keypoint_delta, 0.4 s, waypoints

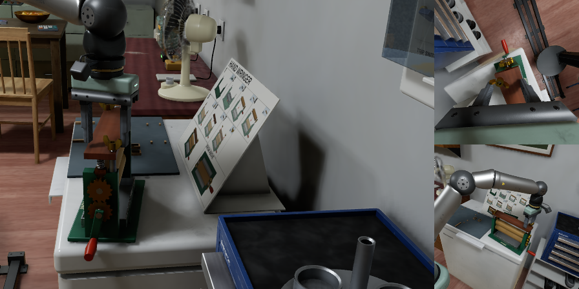R -186 348 921, 0 100 0, -98 0 18, 59. Base. Camera 563, 2 36 93, 100 -6 0

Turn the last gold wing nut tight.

R465500470506500512494500488 B500499500
